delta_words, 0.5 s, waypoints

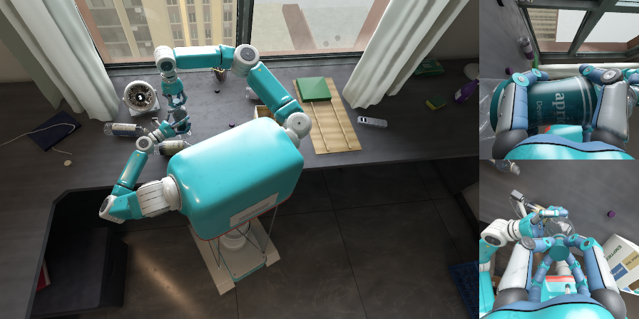R -229 861 768, 2 100 0, 97 -2 -24, 24, tips 0 -17 122, 17 0 123, 0 20 123, -19 0 122. L -213 979 779, 74 -11 66, -54 -69 48, 66, tips 0 47 122, 30 0 122, 0 -33 122, -44 0 122. Base. Camera 1930, 3 87 50, 100 -4 0

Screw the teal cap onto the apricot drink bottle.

R right 1 down 3 away 1 tipaway 0 close 15t499522486i470500482m496468478r533500476 L right 0 tipaway 0 close 16t499485498i493507498m492507498r522506495 B500500500
